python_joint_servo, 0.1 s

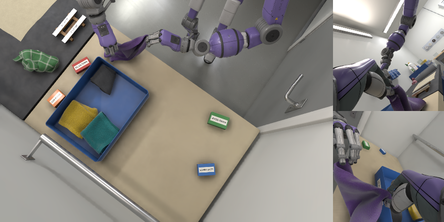R joints 110 60 -108 86 118 -33 -46, 561 -255 150, 13 4 -99, 60 79 11, 1, tips 15 44 121, 21 60 125, 3 59 125, -12 55 122. L joints 46 22 -55 92 139 -20 -110, 455 -138 140, 36 -78 -51, -10 51 -85, 0, tips 16 -41 125, 22 -52 126, 3 -50 125, -12 -43 120. Torso joints 481. Base. Camera 844 153 1302, -13 -7 -99, -47 88 0
right.servo_j([1.915, 1.049, -1.891, 1.509, 2.067, -0.578, -0.795])
right.gripper.move(0.001)
right.move_thumb(0.015, 0.044, 0.121)
right.move_index(0.021, 0.060, 0.125)
right.move_middle(0.003, 0.059, 0.125)
right.move_ring(-0.012, 0.055, 0.122)
left.servo_j([0.801, 0.379, -0.955, 1.612, 2.424, -0.343, -1.922])
left.gripper.move(0.000)
left.move_thumb(0.016, -0.041, 0.125)
left.move_index(0.022, -0.052, 0.126)
left.move_middle(0.003, -0.050, 0.125)
left.move_ring(-0.012, -0.043, 0.120)
torso.move(0.481)
base.move(0.000, 0.000, 0.000)

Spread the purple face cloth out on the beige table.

right.servo_j([2.024, 1.069, -1.963, 1.592, 1.960, -0.540, -0.582])
right.gripper.move(0.000)
right.move_thumb(0.018, 0.064, 0.111)
right.move_index(0.020, 0.043, 0.118)
right.move_middle(0.004, 0.050, 0.121)
left.servo_j([0.956, 0.476, -1.047, 1.656, 2.414, -0.346, -1.780])
left.move_thumb(0.019, -0.075, 0.109)
left.move_index(0.018, -0.030, 0.116)
left.move_middle(0.004, -0.042, 0.120)
torso.move(0.480)
